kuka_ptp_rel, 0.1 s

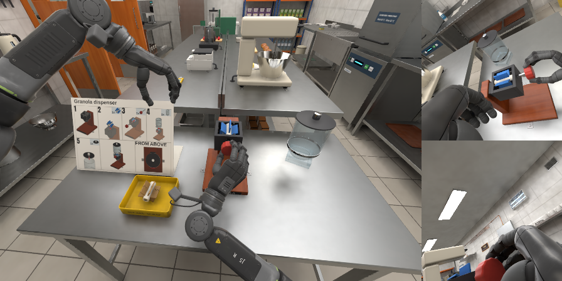R joints 30 -1 -58 96 -93 -83 124, 514 -3 212, 100 1 1, 0 -70 71, 33, tips 11 23 124, 21 70 125, 4 71 125, -12 64 122, -28 66 109. L joints 106 40 -70 72 109 -86 -28, 551 188 348, 0 0 -100, -41 91 0, 46, tips 15 -16 124, 21 -77 125, 4 -77 125, -13 -78 121, -27 -80 109. Torso joints 242. Base. Head 5 34. Camera 120 10 562, 77 7 -63, 9 -100 -1

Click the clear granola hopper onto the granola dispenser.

R: PTP_REL {A1 0.90, A2 0.04, A3 -0.18, A4 -0.73, A5 0.71, A6 -0.24, A7 0.30}
R: GRIP(18.4)
R: SET_thumb({thumb_x -0.5, thumb_y -1.5, thumb_z 0.4})
L: PTP_REL {A1 0.05, A2 0.06, A3 0.03, A4 0.10, A5 0.02, A6 -0.03, A7 0.06}
L: GRIP(46.4)
SET_base({forward 0.6, left 0.0, turn_left 0.00})
